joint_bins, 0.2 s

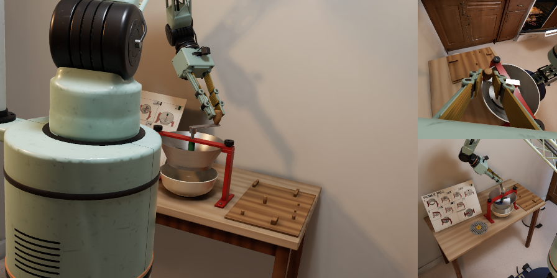R joints -14 56 90 -32 73 154, 750 0 268, -36 -62 -70, -87 49 1, 30. Torso joints 275. Camera -732 -500 623, 91 31 -28, 35 -93 11

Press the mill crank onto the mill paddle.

128 128 127 128 129 129 81 128
